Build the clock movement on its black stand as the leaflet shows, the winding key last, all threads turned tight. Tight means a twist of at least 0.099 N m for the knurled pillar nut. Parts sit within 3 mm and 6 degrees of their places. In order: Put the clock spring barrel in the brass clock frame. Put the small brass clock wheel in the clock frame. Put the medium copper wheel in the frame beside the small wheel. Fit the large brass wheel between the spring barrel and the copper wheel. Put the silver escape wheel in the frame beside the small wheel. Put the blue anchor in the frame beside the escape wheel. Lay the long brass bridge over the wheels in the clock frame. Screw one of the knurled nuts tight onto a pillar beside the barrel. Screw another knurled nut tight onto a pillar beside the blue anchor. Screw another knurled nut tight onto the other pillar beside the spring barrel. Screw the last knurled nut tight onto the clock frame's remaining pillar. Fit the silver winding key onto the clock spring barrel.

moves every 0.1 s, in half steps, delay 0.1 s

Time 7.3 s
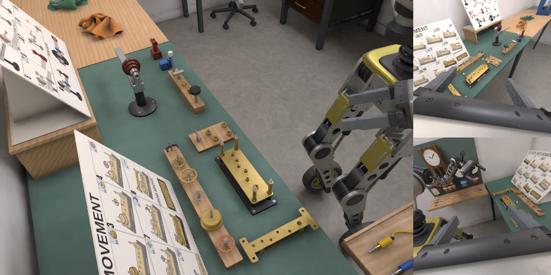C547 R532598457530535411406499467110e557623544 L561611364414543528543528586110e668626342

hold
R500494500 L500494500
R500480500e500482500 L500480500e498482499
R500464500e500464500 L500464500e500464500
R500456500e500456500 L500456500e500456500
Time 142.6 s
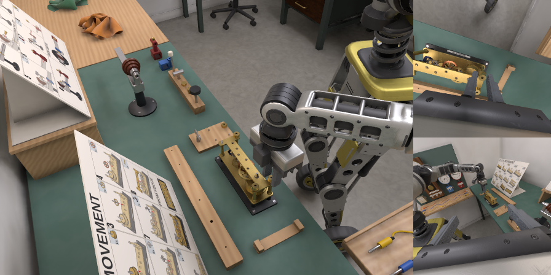C547 R516587481509535407401499490110e561612560 L527651354500600500566500425021e594589328

L500500500500396500500
L500500500500396500500
L500500500500396500500
L500500500500396500500
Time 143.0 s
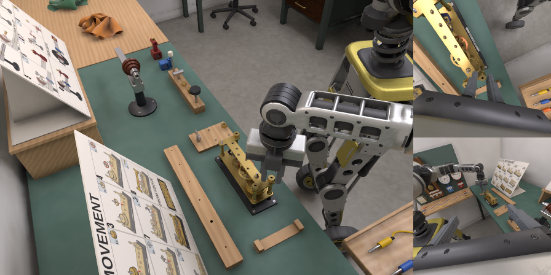C547 R516587481509535407401499490110e561612560 L527651354500600500599500484021e594590328

L500500500500394500500
L500500500499394501500
L500500500497396500500
L500500500500396500500
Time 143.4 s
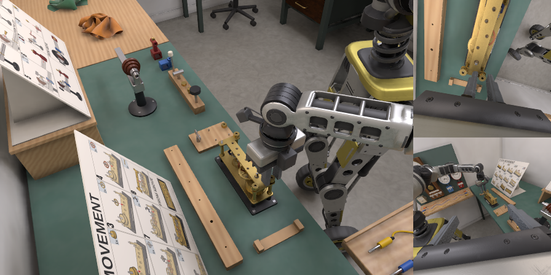C547 R516587481509535407401499490110e561612560 L527651354500600500575500566021e594590328

L500500500500396500500e501494499
L501500499500396500500
L500500500500396500500
L500502500500396500500
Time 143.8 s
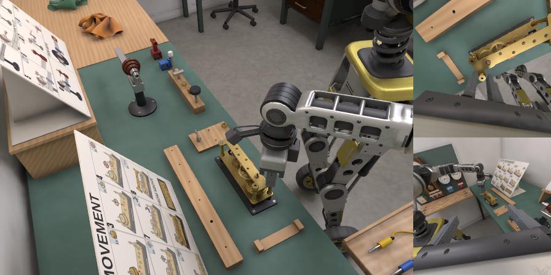C547 R516587481509535407401499490110e561612560 L527651354500600500506500600021e594590328

L500500500500396500500
L500500500500396500500
L500500500500396500500
L500500500500396500500
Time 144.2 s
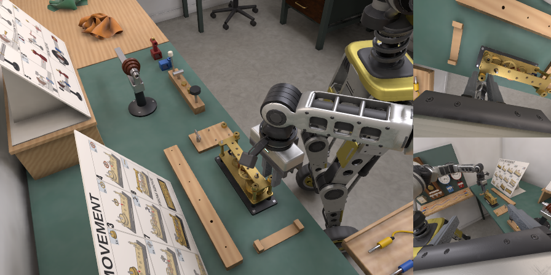C547 R516587481509535407401499490110e561612560 L527651354500600500434500575021e594590328

L500500500500394500500
L500500500499394499500
L500500500499396499500
L500502500499396501500
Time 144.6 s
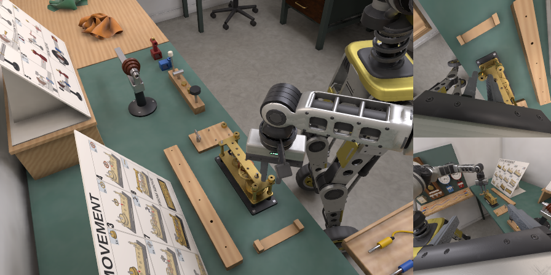C547 R516587481509535407401499490110e561612560 L527651354500600500401500516021e594591328

L500502500499396501500
L500500500500396500500
L500500500500404500500
L500500500500440500500
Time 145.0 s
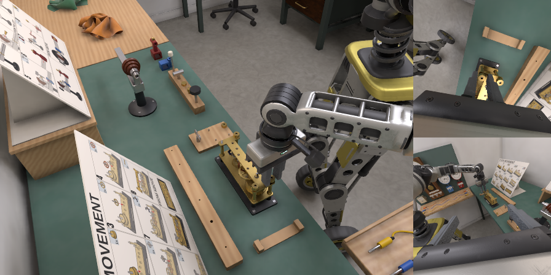C547 R516587481509535407401499490110e561612560 L527651354500600500418500442021e594591328

L501500501500478500500
hold
L500500500
L499500499500500500479
hold
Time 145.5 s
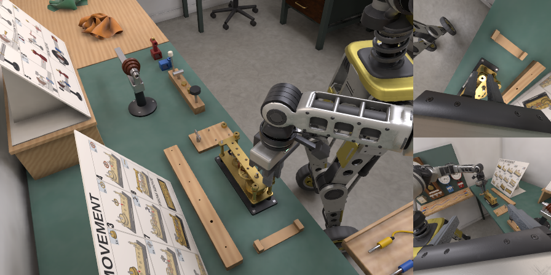C547 R516587481509535407401499490110e561612560 L527651354500600500430500428021e594592328

L499500501
hold
L499500501500508500500
L499500501500544500500
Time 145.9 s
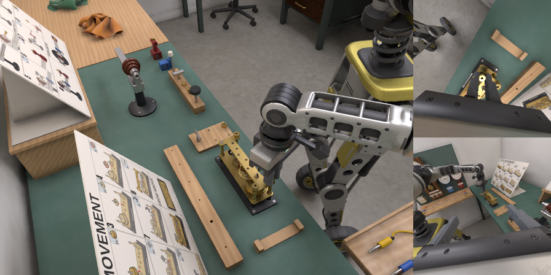C547 R516587481509535407401499490110e561612560 L527651354500600500430500429014e594592328

L500500500500582500500
L500500500500602500500
L499500501500606500500
L499500501501604499500e499492499
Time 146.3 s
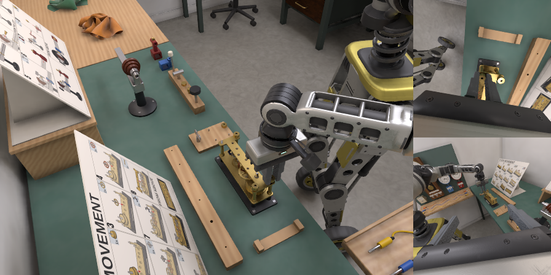C547 R516587481509535407401499490110e561612560 L527651354500600500404500472014e594591328

L499500501501604499500
L500500500500604500500
L500500500500604500500
L500500500500604500500
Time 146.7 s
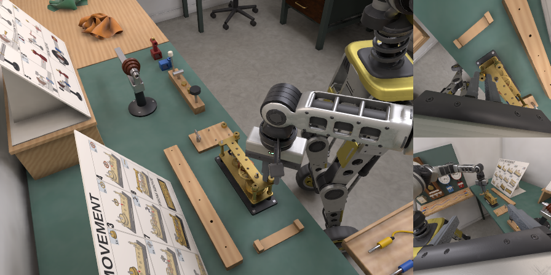C547 R516587481509535407401499490110e561612560 L527651354500600500412500548014e594590328

L499500501501604499500
L499500501501606499500
L500500500500606500500
L500500500501604501500
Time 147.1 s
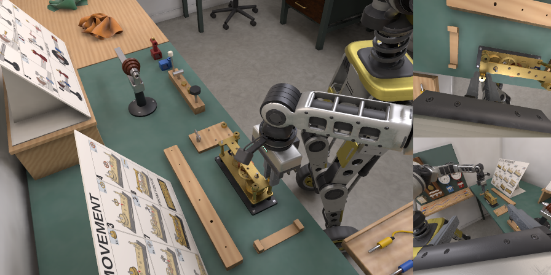C547 R516587481509535407401499490110e561612560 L527651354500600500472500596014e594590328

L500500500500604500500
L500500500500604500500
L500500500501604499500
L500500500501604499500
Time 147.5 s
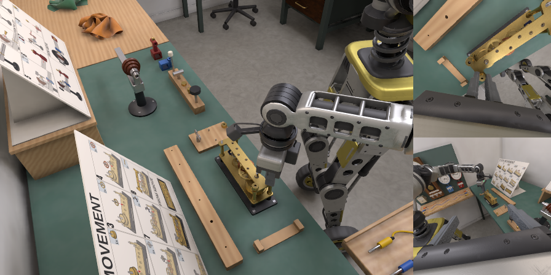C547 R516587481509535407401499490110e561612560 L527651354500600500548500588014e594590328

L500500500500604500500
L500500500500604500500
L500500500500604500500
L500500500500606500500
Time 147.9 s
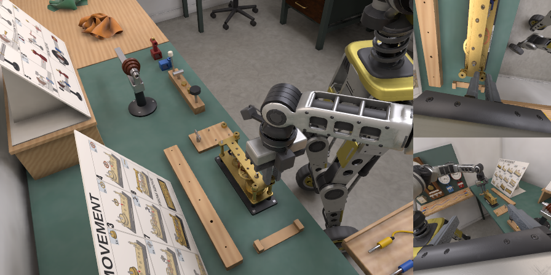C547 R516587481509535407401499490110e561612560 L527651354500600500598500519014e594590328

L500500500501606499500
L500500500501604499500
L500500500500604500500
L500500500500604500500
